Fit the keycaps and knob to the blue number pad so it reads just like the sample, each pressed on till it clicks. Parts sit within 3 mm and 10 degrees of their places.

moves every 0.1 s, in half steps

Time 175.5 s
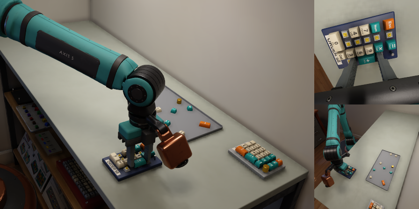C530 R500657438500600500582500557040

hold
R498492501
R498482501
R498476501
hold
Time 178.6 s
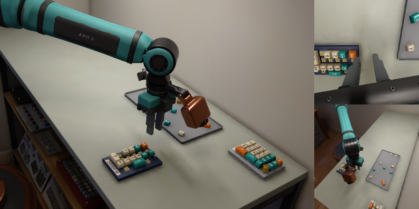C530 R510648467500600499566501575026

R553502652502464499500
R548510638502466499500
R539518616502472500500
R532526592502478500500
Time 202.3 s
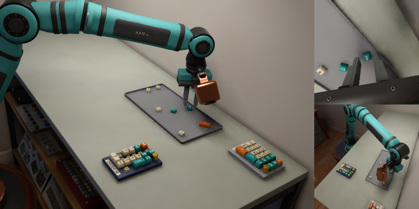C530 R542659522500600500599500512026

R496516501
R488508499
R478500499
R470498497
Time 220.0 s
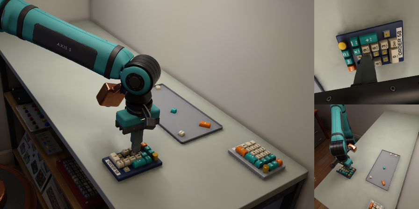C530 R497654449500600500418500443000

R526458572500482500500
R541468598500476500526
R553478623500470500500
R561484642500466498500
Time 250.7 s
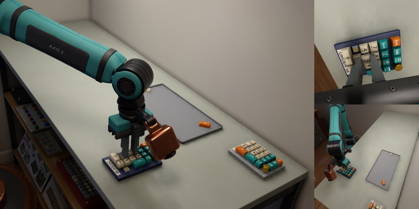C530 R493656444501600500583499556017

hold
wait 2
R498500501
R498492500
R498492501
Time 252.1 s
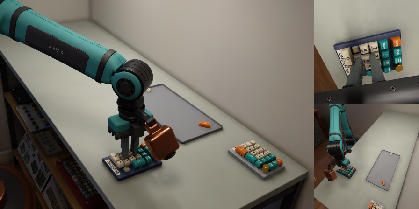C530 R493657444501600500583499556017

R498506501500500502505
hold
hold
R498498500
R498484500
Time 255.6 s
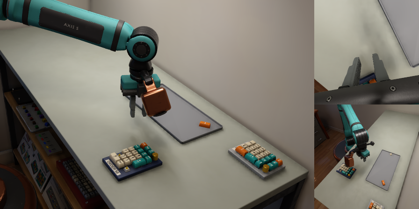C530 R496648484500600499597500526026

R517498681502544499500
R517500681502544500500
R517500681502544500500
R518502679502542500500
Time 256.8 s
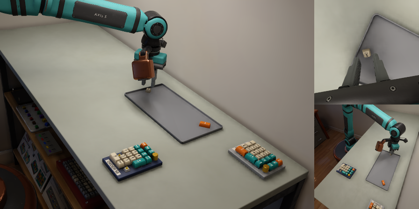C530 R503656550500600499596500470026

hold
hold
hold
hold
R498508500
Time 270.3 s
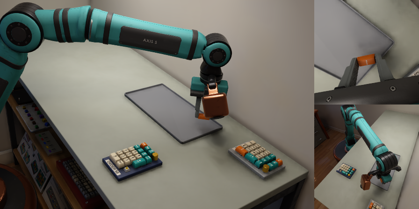C530 R549652494500600500600500495036

R441470443500396500500
R436482438498388500500
R435490436500384500500
R435494436500382500500
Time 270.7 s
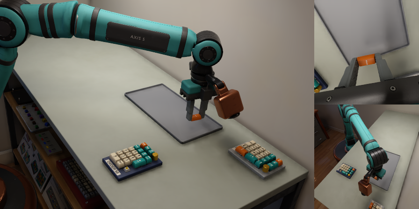C530 R540648485500600500586500551036

R435496436500382500500
R435496436500382498500
R435496436500384498500
R435496436500384498500
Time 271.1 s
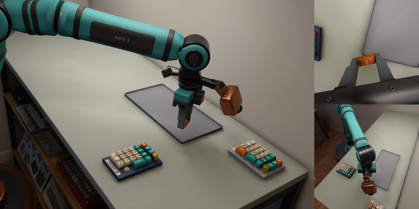C530 R530648474500600500538500592036

R435496436500384500500
R435498436500382500500
R434498437500382500500
R435498436500382500500
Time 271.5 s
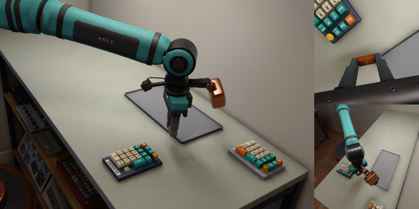C530 R521648464500600500476500597036

R435496436500384500500
R435496436498384500500
R435496436498384500500
R434496437498382500500
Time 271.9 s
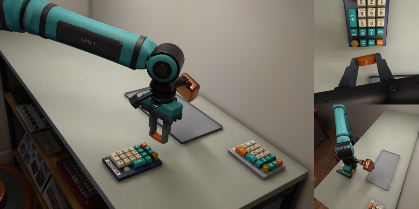C530 R511648454501600500423500564036

R435498436500382502500
R437498436500382502500
R437500436500384502500
R440502441500390502500
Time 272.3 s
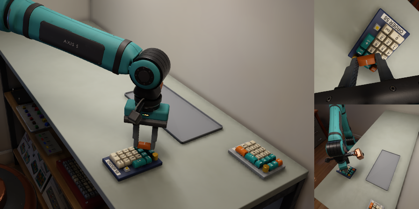C530 R501648444500600500400500504036

R445504446500400500500
R453504456498418500500
R463508465498434500500
R471512475498452501500
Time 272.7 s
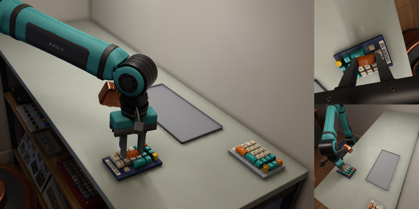C530 R494649436501600500408501460036

R479512483500466502500
R488510491
R493504496500492500500
hold
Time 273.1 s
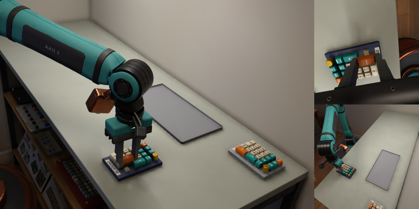C530 R492652433500600500417500444036

hold
hold
R498508500
R500518500
R500524500
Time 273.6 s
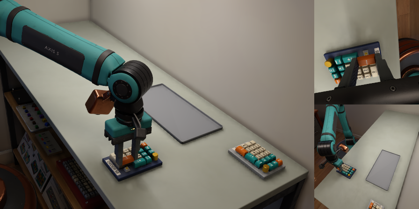C530 R491653433500600500417500444036

R500524500
R498518500
R498512500
hold
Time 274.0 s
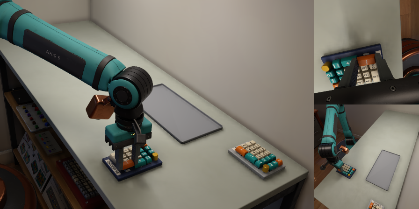C530 R492656433500600500417500444036

hold
hold
hold
R498500501500500500510
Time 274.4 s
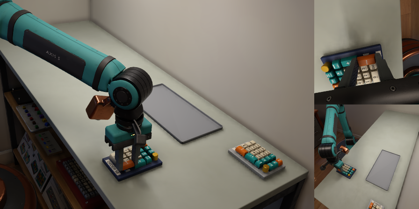C530 R492657433500600500417500444036

R498500501500500500505
hold
hold
R496496499
R496486499
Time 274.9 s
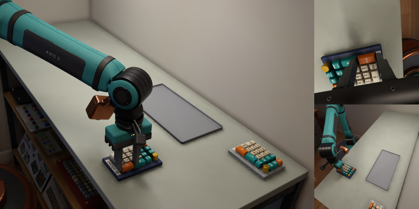C530 R492657433500600500417500444041

R498480501
R498482501
hold
hold
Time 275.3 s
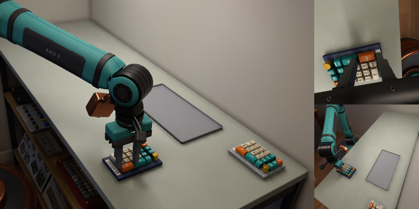C530 R492654433500600500417500444041

hold
R498496500500500500460
hold
hold
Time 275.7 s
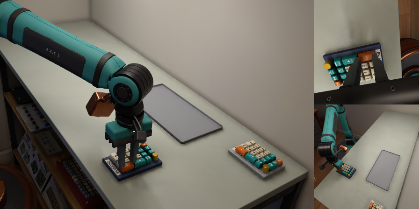C530 R492654433500600500417500444013

hold
hold
hold
R498504501
R496516501
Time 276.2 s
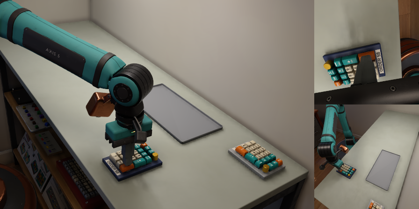C530 R492655433500600500417500444000

R496526501
R496532501
R498530501
hold
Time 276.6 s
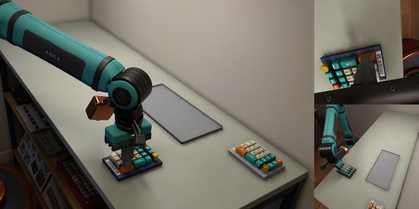C530 R492657433501600500417501444000

hold
hold
R498490501
R498454501
R501412504
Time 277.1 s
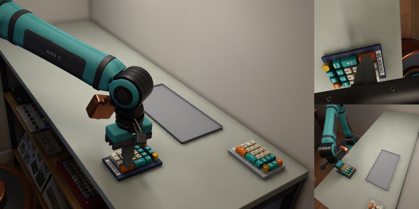C530 R492655433500600500417500444000

R504380507500500500540
R508396510498500500540
R512430511500500500540
R512466511500500500540
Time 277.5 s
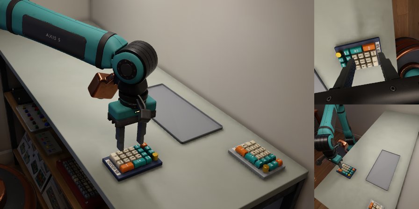C530 R493640435500600500417500444059

R510484509500500498540
R505492505500500498540
R499496504500500500522
hold
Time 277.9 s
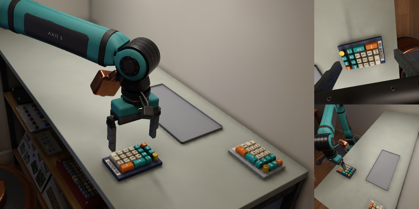C530 R495639435500600500417500444110

hold
hold
hold
hold
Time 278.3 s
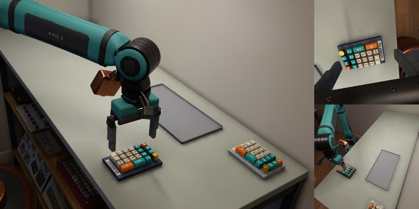C530 R495639435500600500417500444110

hold
hold
hold
hold
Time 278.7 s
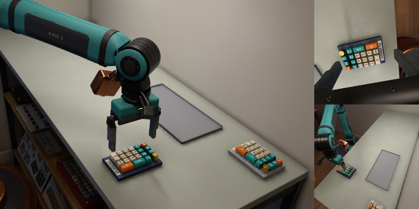C530 R495639435500600500417500444110

done
